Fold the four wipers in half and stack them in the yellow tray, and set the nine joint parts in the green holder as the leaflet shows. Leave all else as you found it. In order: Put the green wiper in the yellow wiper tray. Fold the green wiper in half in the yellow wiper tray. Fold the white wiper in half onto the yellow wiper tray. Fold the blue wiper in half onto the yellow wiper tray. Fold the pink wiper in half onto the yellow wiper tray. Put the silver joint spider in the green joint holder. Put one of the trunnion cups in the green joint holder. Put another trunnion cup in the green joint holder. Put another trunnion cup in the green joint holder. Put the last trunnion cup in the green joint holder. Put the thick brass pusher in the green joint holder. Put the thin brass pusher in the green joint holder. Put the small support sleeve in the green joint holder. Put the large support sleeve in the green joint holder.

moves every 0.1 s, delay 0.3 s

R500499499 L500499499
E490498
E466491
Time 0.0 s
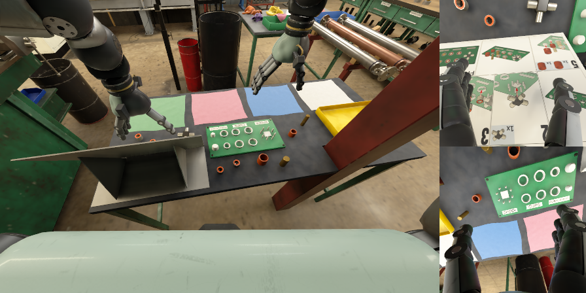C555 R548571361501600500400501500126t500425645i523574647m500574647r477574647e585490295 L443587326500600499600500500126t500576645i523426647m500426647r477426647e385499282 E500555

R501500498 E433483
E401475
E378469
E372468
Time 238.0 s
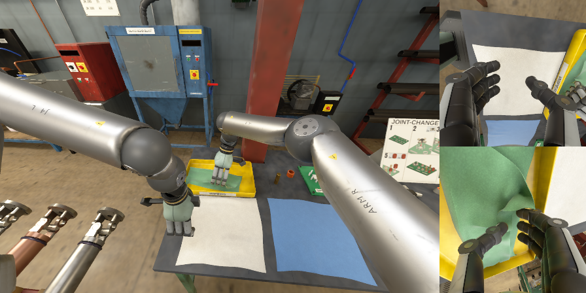C537 R498632361478594472494470405013t500483645i523514646m500514647r477514647e547542312 L473613307501600509507491599040t500530645i523472646m500472647r477472647e405513306 E506537

R502488496505505494500
R503489496505506494500
R503490496505506494500
R504491496505506493500
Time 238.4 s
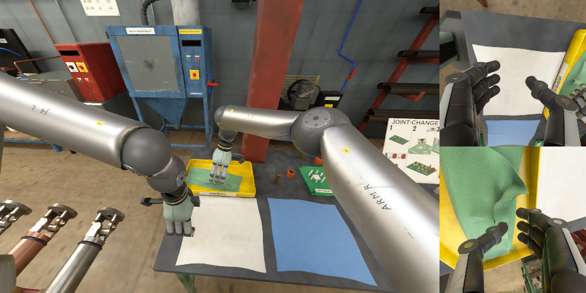C537 R497626360482596479487476404013t500483645i523514646m500514647r477514647e550536311 L473613307501600509507491599040t500530645i523472646m500472647r477472647e405513306 E506537

R505491496505506493500
R505492496506505494500
R506494496505505494500
R507495497504505495500
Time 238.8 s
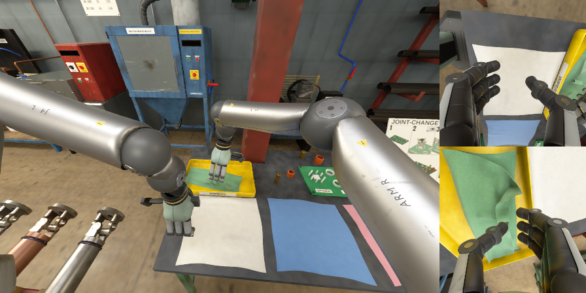C537 R498623359489598486478484404013t500483645i523514646m500514647r477514647e552533311 L473613307501600509507491599040t500530645i523472646m500472647r477472647e405513306 E506537

R506497498503504496500
R506499497502503497500
hold
R502499498501500499500
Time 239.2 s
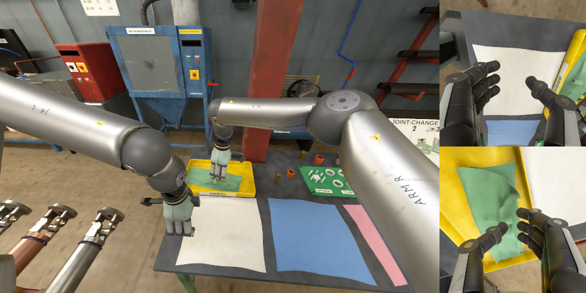C537 R501620359497600494469494405013t500483645i523514646m500514647r477514647e554529310 L473613307501600509507491599040t500530645i523472646m500472647r477472647e405513306 E506537

R501499499
hold
Rt500498500i500502500m500502500r500502500
R502499498500504500500t500495500i500506500m500506500r500506500
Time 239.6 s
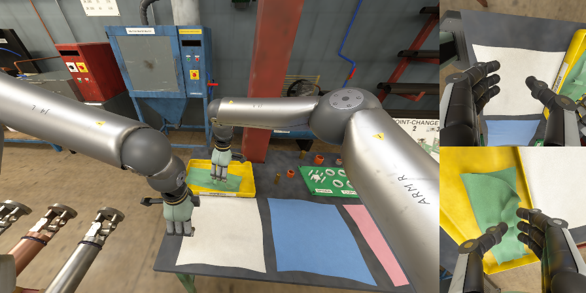C537 R502620358499600496468496405013t500483645i523514646m500514647r477514647e554528310 L473613307501600509507491599040t500530645i523472646m500472647r477472647e405513306 E506537

R503499498500508500500t500494500i500506500m500506500r500507500
R504500498500512500500i500505500m500505500r500505500e503500500
R504500497500515500500e503497499
R504500497500517500500
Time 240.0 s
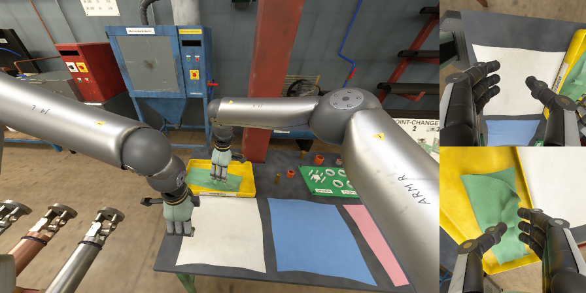C537 R502620358499600496462496407021t500480645i523518646m500518647r477518647e555529310 L473613307501600509507491599040t500530645i523472646m500472647r477472647e405513306 E506537

R504500497501517500500
R505500497501517499500
R505501497500517499500e502500500
R504501497500517499500e501497499
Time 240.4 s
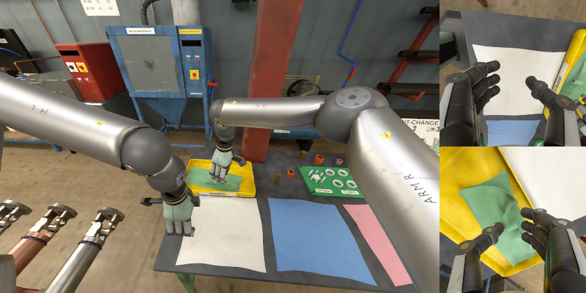C537 R504621358498600497441496419026t500477645i523521647m500521647r477521647e557528310 L473613307501600509507491599040t500530645i523472646m500472647r477472647e405513306 E506537

R503501497500517499500e502500500
R503501498500517500500
R503502498501517500500
R503503498501517499500
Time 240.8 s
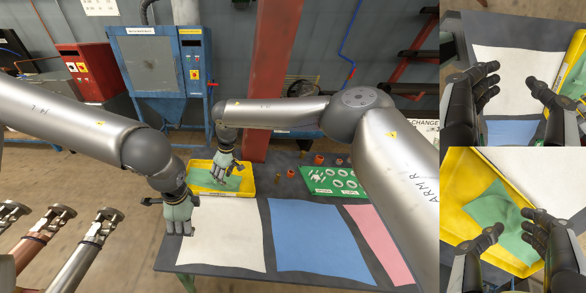C537 R505622357499600498422498437026t500477645i523521647m500521647r477521647e559528310 L473613307501600509507491599040t500530645i523472646m500472647r477472647e405513306 E506537

R503503498500517499500e499502500
R502502498500516500500e498497499
R501502498500517500500
R501503498501517500500
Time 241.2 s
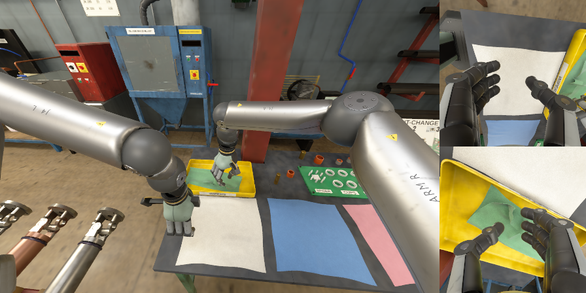C537 R506623357499600499409499460026t500477645i523521647m500521647r477521647e560529310 L473613307501600509507491599040t500530645i523472646m500472647r477472647e405513306 E506537

R502504499501516499500
R502505499500513499500
R501506498500509500500
R500509498500505500500
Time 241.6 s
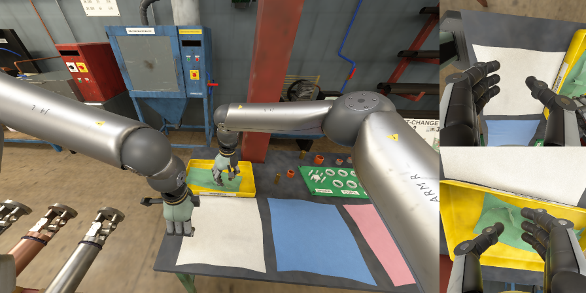C537 R506624356499600500402499481026t500477645i523521647m500521647r477521647e561530310 L473613307501600509507491599040t500530645i523472646m500472647r477472647e405513306 E506537

R500512499
R501514499
R501513499
R501510499
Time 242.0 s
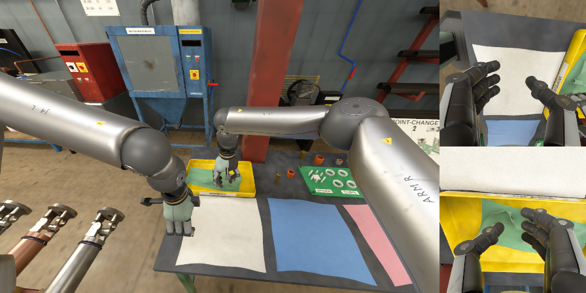C537 R506629356500600500400500493026t500477645i523521647m500521647r477521647e561534311 L473613307501600509507491599040t500530645i523472646m500472647r477472647e405513306 E506537

R501507499
hold
hold
hold
